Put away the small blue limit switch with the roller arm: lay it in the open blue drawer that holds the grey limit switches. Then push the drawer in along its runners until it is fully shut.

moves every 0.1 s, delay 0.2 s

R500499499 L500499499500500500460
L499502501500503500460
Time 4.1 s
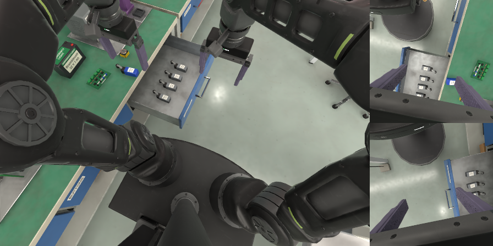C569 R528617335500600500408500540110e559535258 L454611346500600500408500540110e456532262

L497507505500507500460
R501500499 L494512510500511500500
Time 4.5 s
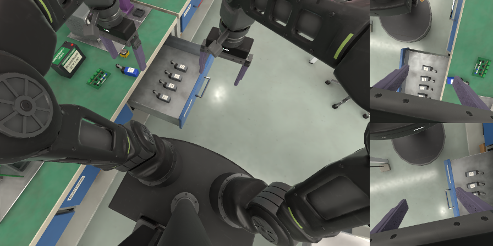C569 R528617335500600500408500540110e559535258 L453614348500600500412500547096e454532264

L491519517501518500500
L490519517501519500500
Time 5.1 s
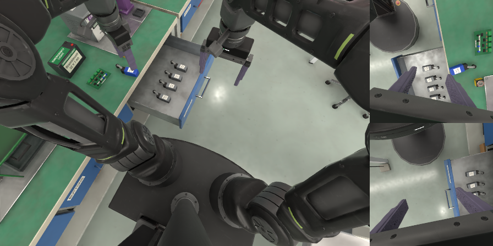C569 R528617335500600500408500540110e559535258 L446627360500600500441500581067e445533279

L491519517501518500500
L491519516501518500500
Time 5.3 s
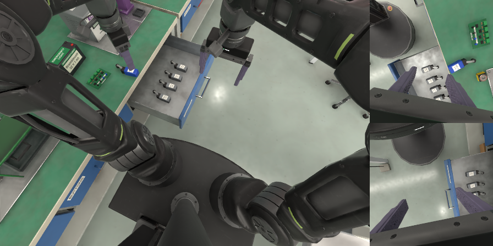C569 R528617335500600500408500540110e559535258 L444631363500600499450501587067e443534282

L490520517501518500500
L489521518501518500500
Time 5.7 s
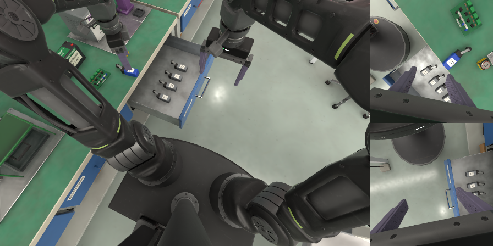C569 R528617335500600500408500540110e559535257 L440640371500600499476501597067e439537293

L490523518501518501500
L489525519501518500500
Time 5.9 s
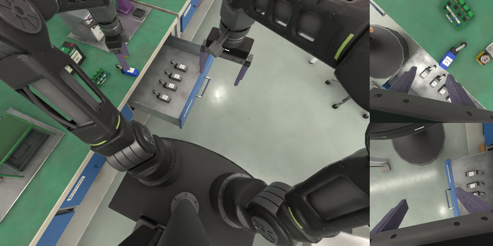C569 R528617335500600500408500540110e559535257 L437645375500600499491501600067e437540298

L489526519501517500500
L491523517501515500500
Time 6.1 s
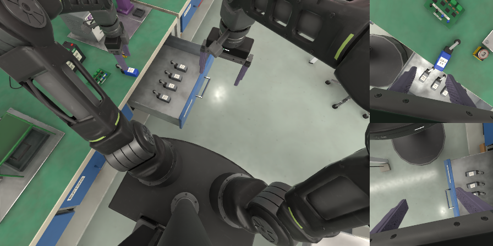C569 R528617335500600500408500540110e559535257 L435651380500600499505501600067e434543303

L493518513501511500500
L495511507501507501500
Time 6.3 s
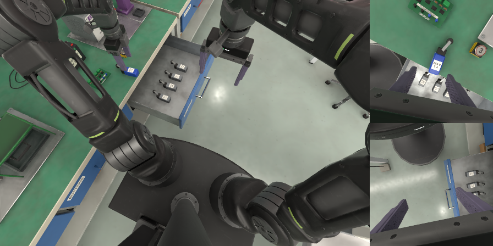C569 R528617335500600500408500540110e559535257 L432657384500600499518501598067e432547309

hold
hold
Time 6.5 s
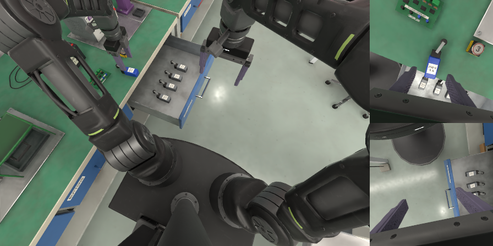C569 R528617335500600500408500540110e559535257 L431661387500600500526500597067e430551314

hold
hold
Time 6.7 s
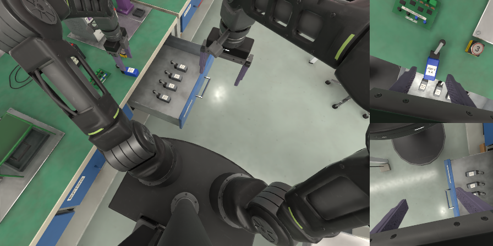C569 R528617335500600500408500540110e559535257 L431661387500600500526500596067e430551314

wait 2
L501498498
hold
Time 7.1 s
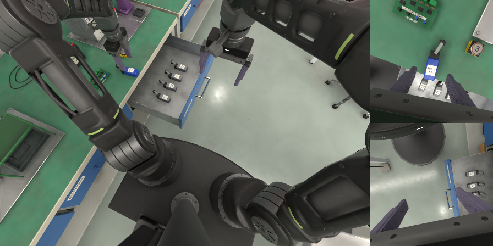C569 R528617335500600500408500540110e559535257 L431661387500600500526500596067e430550314

hold
L500500499
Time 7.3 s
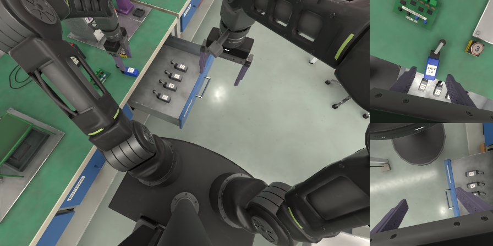C569 R528617335500600500408500540110e559535257 L431661387500600500526500597067e430550314

L500510499
L500522499e492511509
L500530499e491515512
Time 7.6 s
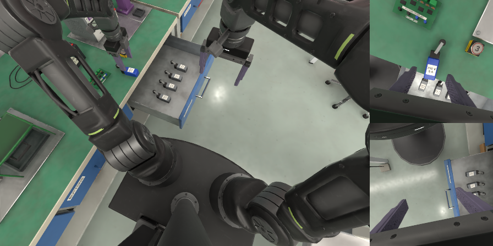C569 R528617335500600500408500540110e559535257 L431661387500600500526500597067e430550314

L500532499500499499460e494515513
L501527498500500499460
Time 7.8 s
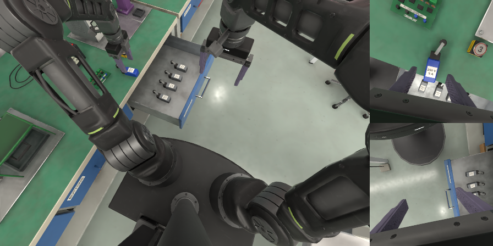C569 R528617335500600500408500540110e559535257 L430668387500600500526500597067e428554317

L501519499500500500460
L500509499501500501460
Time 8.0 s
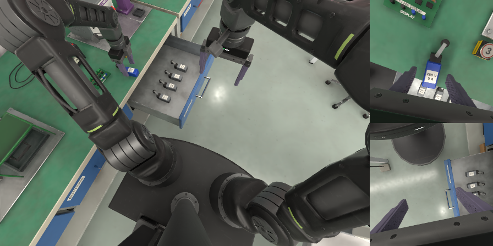C569 R528617335500600500408500540110e559535257 L430674387501600499525500597067e427556318

L501502499501500500460
L500499498500500500460
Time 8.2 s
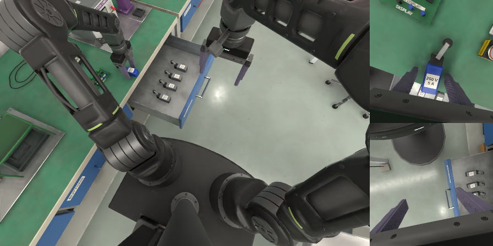C569 R528617335500600500408500540110e559535257 L431678387501600499526501597057e427558321

L500499499500500500461
hold
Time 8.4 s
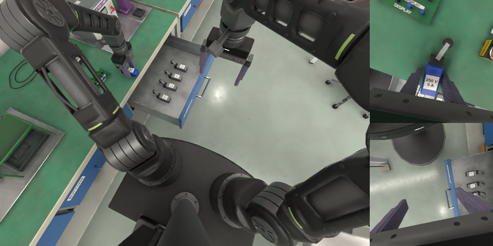C569 R528617335500600500408500540110e559535257 L431679387501600500526500597039e427558321

hold
hold
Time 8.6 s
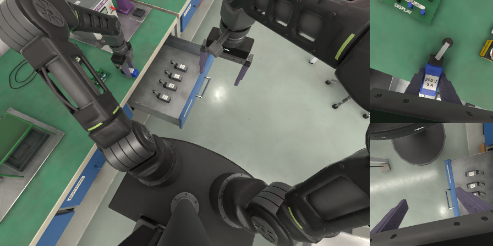C569 R528617335500600500408500540110e559535257 L430679387501600500526500597033e427558321

hold
L500487499
L502475497
L512473489500501500500
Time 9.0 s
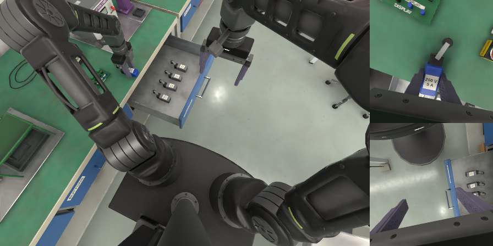C569 R528617335500600500409500540110e559535257 L431679387501600500526500597033e427558321

L522480480500503500500
L531495473500504500500
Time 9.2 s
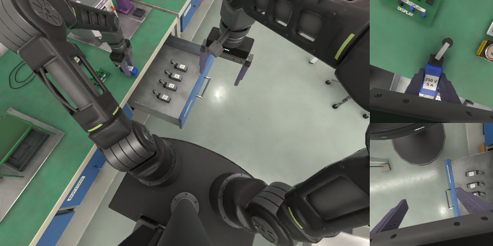C569 R528617335500600500408500540110e559535257 L431674387501600500526500597033e428556318

L536511469500504500500
L536519467500504500500
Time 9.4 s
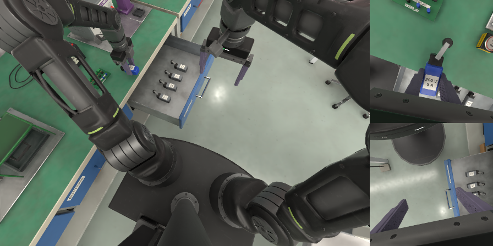C569 R528617335500600500408500540110e559535257 L435670383501600500528500596033e430551314

L536522467499504500500
L534526470499504500500
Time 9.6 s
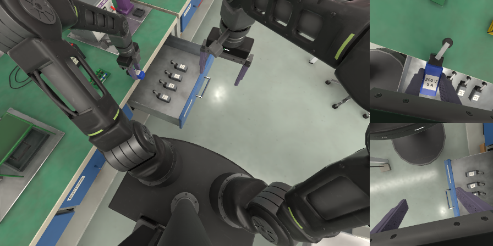C569 R528617335500600500408500540110e559535257 L443672376500600500531500595033e431549312

L530531473500504500500
L524537478500504500500
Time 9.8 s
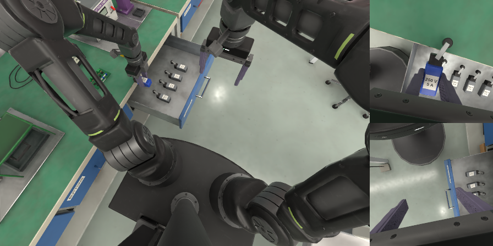C569 R528617335500600500408500540110e559535257 L451677369500600500534500594033e433548313

L517541484500503500500
L510536491501502500500
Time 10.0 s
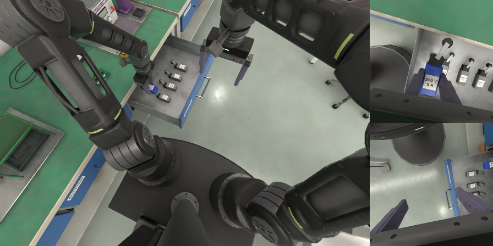C569 R528617335500600500408500540110e559535257 L458685363500600500537500593033e434550316

L504526496501502500500
L501513498
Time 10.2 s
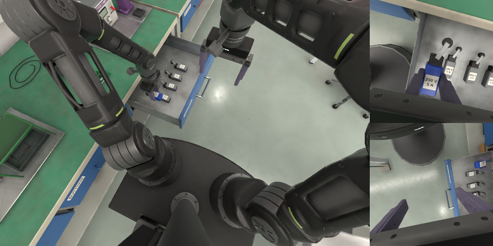C569 R528617335500600500408500540110e559535257 L462694360500600499539501592033e436555323

L500503499
hold
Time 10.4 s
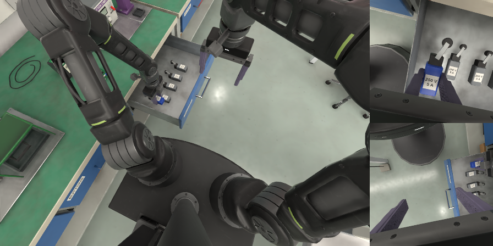C569 R528617335500600500409500540110e559535257 L463701359500600499540500591033e437558327

hold
L500509500
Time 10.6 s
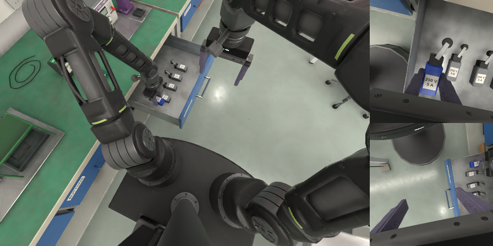C569 R528617335500600500409500540110e559535257 L463702359500600500541500591033e437559328

L499521500
L499531500e505523521
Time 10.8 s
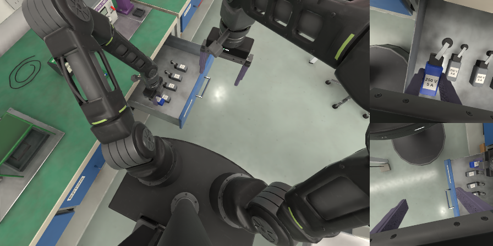C569 R528617335500600500409500540110e559535257 L463702359500600500541500591033e437559328

L500536500e509527523
L500532499e512524520
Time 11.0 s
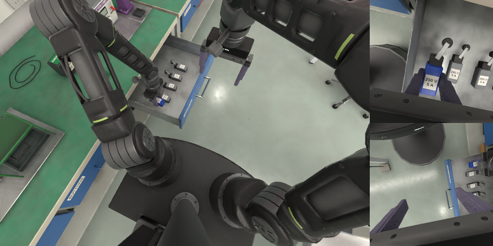C569 R528617335500600500408500540110e559535257 L463707359500600499541500591033e438563332

L500524499e511518514
L500517499e509514510
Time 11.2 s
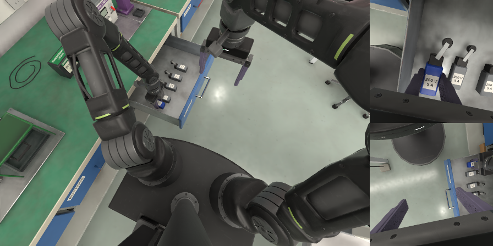C569 R528617335500600500408500540110e559535257 L462716359500600499540501591033e440569337

L501513499501500500515e507511507
L500506499e504505504
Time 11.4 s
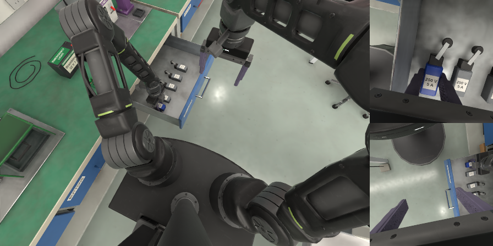C569 R528617335500600500408500540110e559535257 L462722359500600499541500591033e442573340

hold
hold
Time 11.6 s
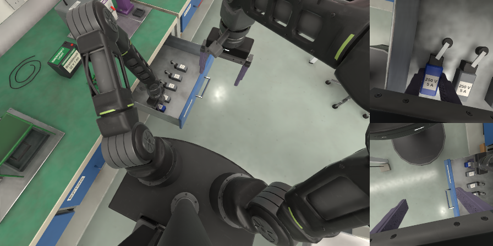C569 R528617335500600500409500540110e559535257 L462725359500600500541500591033e444576342

hold
hold
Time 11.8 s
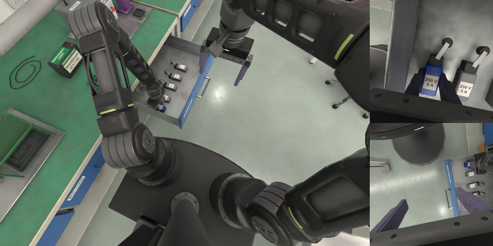C569 R528617335500600500408500540110e559535257 L462725359500600500540500591035e444576342

hold
hold
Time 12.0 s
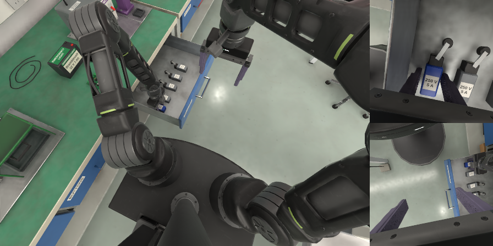C569 R528617335500600500408500540110e559535257 L462725359500600500540500591048e444576342

R501506502503497501460 L500488499
R502514507506494501460 L500475499
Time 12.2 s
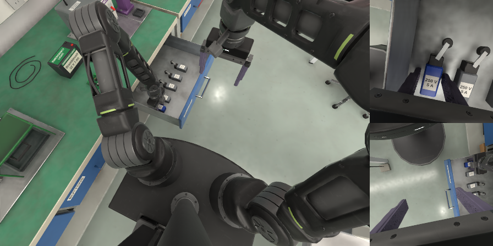C569 R528617335500600500408500540110e559535257 L462725359500600500541500591048e444576342

R503521510509492502460 L501463499
R503526513512490503500 L501455499
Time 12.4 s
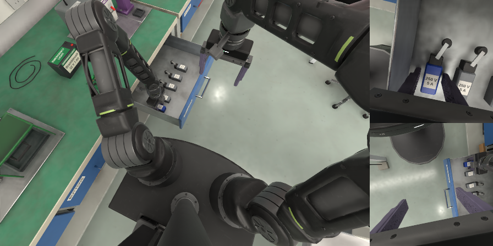C569 R528620336500600503407499537110e559535257 L462722359500600500540500591048e443575341

R503529514513489503500 L501451499
R503529515513489502460 L500449499
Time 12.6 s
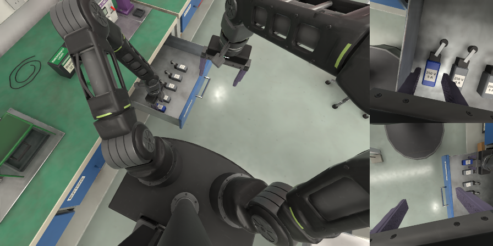C569 R529625339498600510405495531109e560534256 L462713359500600501540499591048e441569337

R503529515514488502460 L500448498
R502529515514488503460 L499449496
